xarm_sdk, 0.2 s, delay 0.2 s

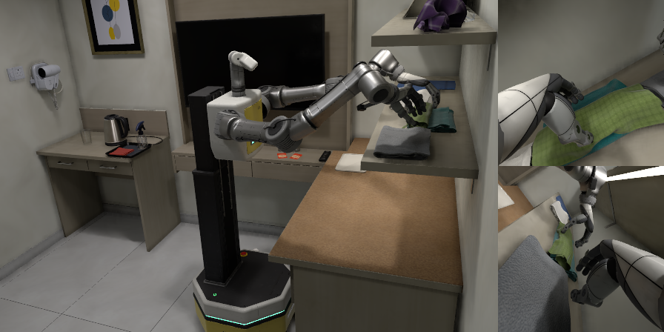R 829 -306 468, 55 25 -80, 13 92 38, 40, tips 14 22 134, 25 78 135, 6 78 136, -11 79 131. L 847 -86 447, 25 -16 -95, -97 0 -26, 71, tips 11 -7 134, 25 -94 136, 7 -95 136, -11 -96 131. Base. Camera 872 -1828 887, -37 86 -36, 93 37 -7
right.set_servo_cartesian([829.1, -306.3, 467.9, 154.7, 28.2, 159.1])
right.set_gripper_position(325)
right.move_thumb(14.0, 22.5, 133.7)
right.move_index(25.0, 78.0, 135.1)
right.move_middle(6.1, 78.5, 135.6)
right.move_ring(-11.4, 79.1, 131.4)
left.set_servo_cartesian([846.9, -86.4, 447.1, -164.9, -8.8, -92.5])
left.set_gripper_position(585)
left.move_thumb(11.5, -7.3, 134.2)
left.move_index(24.6, -94.5, 135.8)
left.move_middle(6.7, -95.2, 135.6)
left.move_ring(-11.0, -95.9, 131.2)
base.move(0.0, 0.0, 0.0)

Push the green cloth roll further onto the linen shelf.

right.set_servo_cartesian([829.1, -306.0, 467.9, 154.7, 28.2, 159.1])
right.move_thumb(13.6, 22.3, 133.7)
right.move_index(25.0, 78.2, 135.1)
left.set_servo_cartesian([847.7, -85.8, 437.6, -169.7, -11.6, -92.6])
left.set_gripper_position(587)
left.move_thumb(11.6, -7.4, 134.1)
left.move_index(24.5, -93.9, 135.7)
left.move_middle(6.6, -95.4, 135.6)
left.move_ring(-11.0, -96.1, 131.2)
base.move(0.0, -0.2, 0.0)
